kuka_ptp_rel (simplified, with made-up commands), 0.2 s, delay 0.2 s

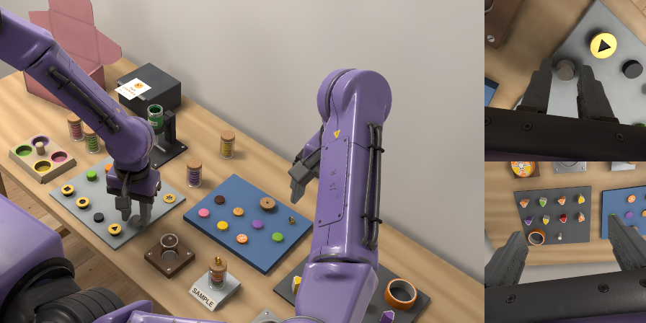R joints 147 70 58 99 57 140 154, 440 -389 308, 0 0 -100, 0 100 0, 94. L joints 138 -12 34 104 -13 -43 84, 421 0 34, 0 0 -100, -34 94 0, 32. Torso joints 687. Base. Camera -163 -599 983, 62 38 -69, 57 -82 7

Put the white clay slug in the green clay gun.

L: PTP_REL {A1 -0.05, A2 -0.02, A3 0.00, A4 -0.07, A5 0.01, A6 -0.04, A7 0.00}
